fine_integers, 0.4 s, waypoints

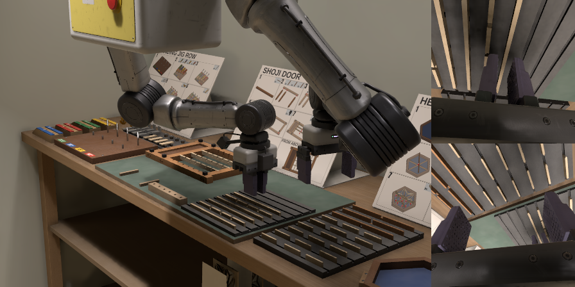R 304 -220 153, 0 0 -100, -96 26 0, 94. L 287 -8 63, 0 0 -100, 100 0 0, 17. Base. Camera -652 -1125 581, 57 78 -27, 80 -59 -1
30352,-22044,15312,-19056,24961,-28,9400,28717,-762,6344,22241,22146,-7,1653,0,0,0

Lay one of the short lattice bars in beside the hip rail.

30352,-22038,15313,-19055,24961,-23,9400,29088,-802,3689,22246,22150,-3,1653,-2,-1,-2
